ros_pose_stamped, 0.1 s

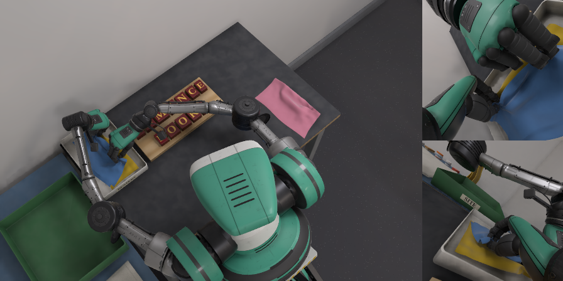R 597 183 42, -1 44 -90, 0 90 44, 0, tips 16 44 124, 23 61 124, 6 55 126, -10 42 56, -22 42 51. L 738 190 42, 32 26 -91, 0 96 28, 0, tips 15 -35 124, 25 -47 125, 4 -46 124, -10 -43 56, -22 -42 51. Base. Camera -156 286 1520, 36 -25 -90, -62 -78 -4
right_pose: {position: {x: 0.5974, y: 0.1828, z: 0.0425}, orientation: {x: 0.001, y: -0.974, z: -0.227, w: 0.005}}
right_gripper: {position: 0.0000}
right_thumb: {thumb_x: 0.0164, thumb_y: 0.0444, thumb_z: 0.1240}
right_index: {index_x: 0.0231, index_y: 0.0614, index_z: 0.1244}
right_middle: {middle_x: 0.0062, middle_y: 0.0554, middle_z: 0.1257}
right_ring: {ring_x: -0.0100, ring_y: 0.0424, ring_z: 0.0564}
right_little: {little_x: -0.0218, little_y: 0.0416, little_z: 0.0513}
left_pose: {position: {x: 0.7376, y: 0.1903, z: 0.0421}, orientation: {x: 0.025, y: 0.977, z: 0.139, w: 0.160}}
left_gripper: {position: 0.0000}
left_thumb: {thumb_x: 0.0150, thumb_y: -0.0346, thumb_z: 0.1238}
left_index: {index_x: 0.0245, index_y: -0.0472, index_z: 0.1246}
left_middle: {middle_x: 0.0041, middle_y: -0.0455, middle_z: 0.1235}
left_ring: {ring_x: -0.0104, ring_y: -0.0430, ring_z: 0.0562}
left_little: {little_x: -0.0222, little_y: -0.0416, little_z: 0.0511}
base: {forward: 0.0000, left: 0.0000, turn_left: 0.000}

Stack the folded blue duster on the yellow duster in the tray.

right_pose: {position: {x: 0.5973, y: 0.1828, z: 0.0425}, orientation: {x: 0.001, y: -0.974, z: -0.227, w: 0.005}}
right_gripper: {position: 0.0219}
right_thumb: {thumb_x: 0.0154, thumb_y: 0.0263, thumb_z: 0.1244}
right_index: {index_x: 0.0237, index_y: 0.0695, index_z: 0.1253}
right_middle: {middle_x: 0.0062, middle_y: 0.0685, middle_z: 0.1250}
right_ring: {ring_x: -0.0100, ring_y: 0.0403, ring_z: 0.0630}
right_little: {little_x: -0.0208, little_y: 0.0397, little_z: 0.0552}
left_pose: {position: {x: 0.7377, y: 0.1903, z: 0.0421}, orientation: {x: 0.025, y: 0.977, z: 0.139, w: 0.160}}
left_gripper: {position: 0.0196}
left_thumb: {thumb_x: 0.0150, thumb_y: -0.0257, thumb_z: 0.1243}
left_index: {index_x: 0.0241, index_y: -0.0669, index_z: 0.1261}
left_middle: {middle_x: 0.0056, middle_y: -0.0648, middle_z: 0.1250}
left_ring: {ring_x: -0.0104, ring_y: -0.0410, ring_z: 0.0638}
left_little: {little_x: -0.0212, little_y: -0.0399, little_z: 0.0567}
base: {forward: 0.0002, left: 0.0002, turn_left: 0.000}
